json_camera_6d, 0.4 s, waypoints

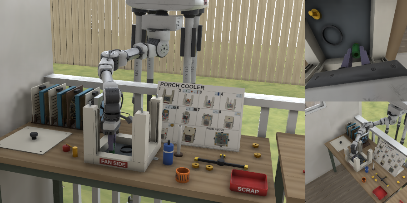R -173 190 1468, -3 96 28, -16 27 -95, 23. Base. Camera 658, 3 -96 -29
{"arm": {"position": [-0.173, 0.190, 1.468], "rotation": [0.987, 0.072, -0.143, -0.157, 0.272, -0.949], "gripper": 0.023}, "base": [0.000, 0.000, 0.000]}

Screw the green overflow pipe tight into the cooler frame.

{"arm": {"position": [-0.174, 0.190, 1.470], "rotation": [0.989, 0.070, -0.134, -0.148, 0.279, -0.949], "gripper": 0.038}, "base": [0.000, 0.000, 0.000]}
